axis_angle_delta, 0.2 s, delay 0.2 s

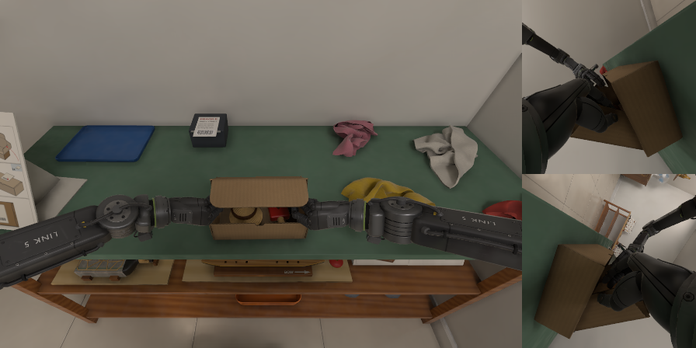R 470 -96 93, 80 48 -35, -51 86 0, 18, tips 12 22 104, 19 53 105, 5 51 105, -8 35 48, -18 34 44. L 480 106 97, 82 -45 -35, 48 88 1, 0, tips 13 -32 103, 17 -43 104, 5 -41 105, -10 -40 101, -23 -41 91. Base. Head 0 46. Camera 133 0 547, 70 0 -72, 0 -100 0

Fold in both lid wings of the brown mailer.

right position: -2.4 -1.9 0.2; rotation: 0.22 0.26 0.94 0.2; gripper: 6.9; thumb: 0.1 -2.5 0.0; index: 0.1 2.7 0.0; middle: 0.0 2.8 0.1; ring: 0.0 0.0 0.4; little: 0.1 -0.1 0.4
left position: 0.0 -0.1 -0.2; rotation: -0.32 0.78 -0.53 0.9; thumb: 0.7 -2.8 -1.5; index: -0.1 1.9 -1.1; middle: -0.1 0.7 -0.4; ring: 0.0 0.2 -0.1; little: 0.1 0.3 -0.1
base: 0.0 0.0 0.0
